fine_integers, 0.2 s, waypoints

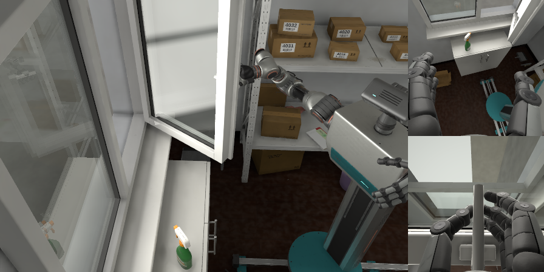R 452 -542 1402, 99 -11 1, 0 -8 -100, 3, tips 0 -8 145, 23 22 146, 0 13 146, -23 7 147. L 386 239 1531, 53 -59 -61, -75 -66 -1, 126, tips 0 76 145, 23 -74 147, 0 -74 147, -23 -74 147. Camera 1137 580 2341, -34 -63 -70, -88 47 0
45210,-54214,140171,-12132,12443,-13530,323,0,-818,14488,2303,2177,14649,0,1275,14609,-2303,714,14671,38582,23936,153116,23033,-10552,11485,12610,0,7575,14485,2303,-7409,14652,0,-7409,14652,-2303,-7409,14652

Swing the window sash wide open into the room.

41196,-56850,140133,-12411,11838,-13098,112,0,-664,14429,2303,2081,14628,0,1215,14574,-2303,642,14592,38571,23929,153114,23042,-10553,11489,12610,0,7575,14485,2303,-7410,14652,0,-7410,14652,-2303,-7410,14652
